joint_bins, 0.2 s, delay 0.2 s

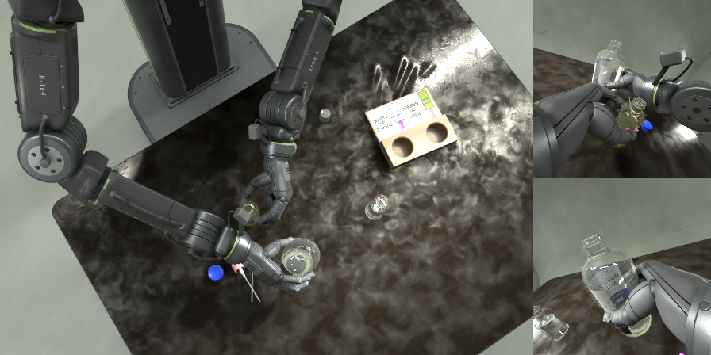R joints 31 35 -62 73 46 2 71, 579 -100 89, 22 85 -48, 97 -23 4, 54, tips 15 6 105, 17 72 105, 3 74 105, -11 74 102, -24 70 92. L joints 12 10 -55 86 -16 -21 107, 453 -130 94, 13 -87 -47, -99 -15 1, 31, tips 12 -15 104, 20 -58 105, 6 -58 106, -9 -36 47, -18 -35 43. Torso joints 806. Base. Camera 662 -230 1287, -20 13 -97, 54 84 0

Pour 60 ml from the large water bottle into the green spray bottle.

130 125 122 121 127 134 131 126 128 128 128 128 128 128 128 128 128 128 128 128 128 128 128 128 128 128 128 128 128 128 50 128 128 128 128 128 128 128 128 128 128 128 128 128 128 128 128 128 128 128
